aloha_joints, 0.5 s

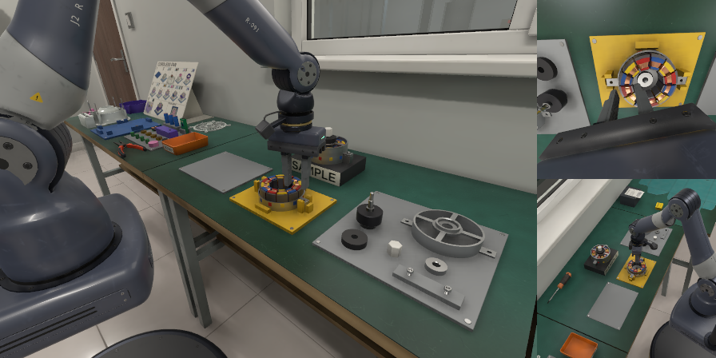R joints 4 39 94 -1 48 -32, 490 -30 62, -1 -1 -100, -48 88 0, 30. Torso joints 428. Base. Camera 174 -464 343, 44 78 -45, 85 -52 -6
[0.066, 0.680, 1.636, -0.011, 0.832, -0.561, 0.27, 0.428, 0.000, 0.000, 0.000]

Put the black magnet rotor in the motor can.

[0.151, 0.664, 1.539, -0.002, 0.944, -0.698, 0.27, 0.428, 0.000, 0.000, 0.000]
